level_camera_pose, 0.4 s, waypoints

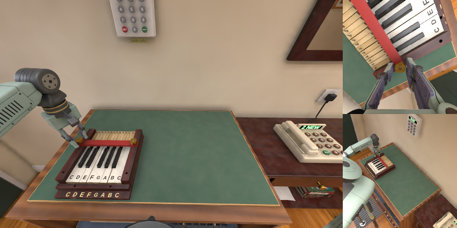R -368 410 343, 0 100 0, -53 0 -85, 31. Base. Camera 516, 0 64 77, 100 0 0
R408602336500600500447500415031 B500500500

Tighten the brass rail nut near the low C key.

R408602336500600501532501405031
